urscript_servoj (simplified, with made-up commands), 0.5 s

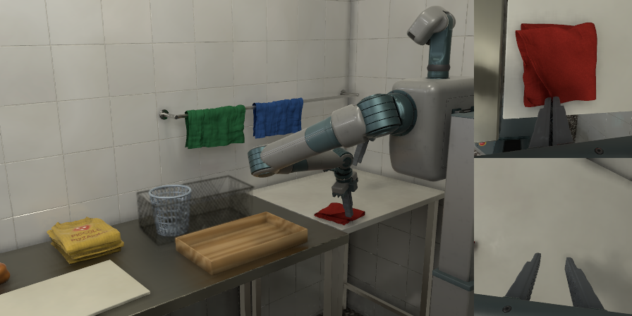R joints 77 53 -86 99 75 -71 24, 673 -321 160, 25 10 -96, 39 -92 1, 46. L joints 64 25 -99 122 50 -71 120, 427 -26 38, 10 -30 -95, 29 -90 32, 2. Torso joints 885. Base. Camera -841 1286 710, 83 -51 -24, -53 -85 -2
right: servoj([1.3513, 0.9317, -1.4926, 1.7331, 1.3033, -1.2424, 0.4237])
right: rq_move(164)
left: servoj([1.1153, 0.4290, -1.7214, 2.1369, 0.8711, -1.2354, 2.0961])
left: rq_move(252)
set_torso([0.885])
set_base([0.000, 0.000, 0.0000])

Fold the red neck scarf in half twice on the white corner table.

left: servoj([1.0388, 0.5509, -1.6752, 2.2202, 0.6918, -1.0487, 2.1075])
left: rq_move(255)
